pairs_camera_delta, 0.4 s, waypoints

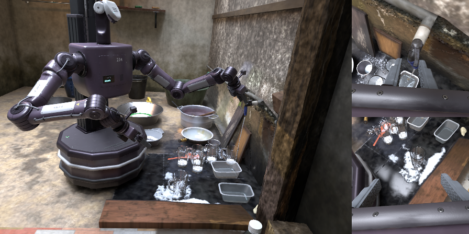R -162 109 1094, 48 52 71, 67 30 -68, 110. L 398 -98 1410, 52 64 57, 47 34 -81, 30. Camera 895, 6 -93 -36

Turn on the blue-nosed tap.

R: position x=+0 y=+0 z=+0 rotation rx=+0.4 ry=+0.5 rz=+0.1 | L: position x=-4 y=-10 z=-15 rotation rx=+0.3 ry=-0.9 rz=-0.2 grip=-1
